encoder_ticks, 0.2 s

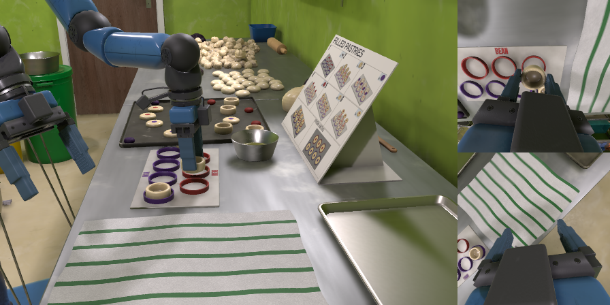R joints 45 -3 132 9 -96 -13, 395 -479 171, 50 -27 -82, -48 -88 0, 94. L joints -40 44 50 -2 -91 33, 551 -172 73, 7 0 -100, -12 -99 0, 51. Torso joints 702. Base. Camera 681 -1099 456, -5 93 -37, 100 5 -1
2558,2014,3554,2152,957,1905,94,1589,2548,2618,2022,1013,2424,51,702,0,0,2048

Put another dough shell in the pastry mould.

2558,2014,3554,2152,957,1905,94,1590,2555,2579,2025,1042,2424,50,702,0,0,2048
